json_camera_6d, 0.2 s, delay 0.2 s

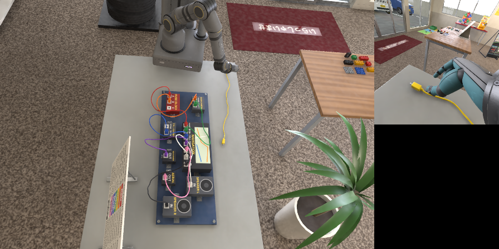R 265 -336 1550, -11 -2 99, 99 1 11, 16, tips 13 19 104, 13 59 106, 5 37 62. Base. Camera 1184, 11 -51 -85
{"arm": {"position": [0.265, -0.336, 1.550], "rotation": [0.009, -1.000, -0.023, 0.994, 0.006, 0.112], "gripper": 0.016, "thumb": [0.013, 0.019, 0.104], "index": [0.013, 0.059, 0.106], "middle": [0.005, 0.037, 0.062]}, "base": [0.000, 0.000, 0.000]}

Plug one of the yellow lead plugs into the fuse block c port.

{"arm": {"position": [0.260, -0.312, 1.552], "rotation": [0.072, -0.912, -0.403, 0.993, 0.027, 0.116], "gripper": 0.016, "thumb": [0.013, 0.019, 0.105], "index": [0.013, 0.060, 0.106], "middle": [0.005, 0.037, 0.062]}, "base": [0.000, 0.000, 0.000]}
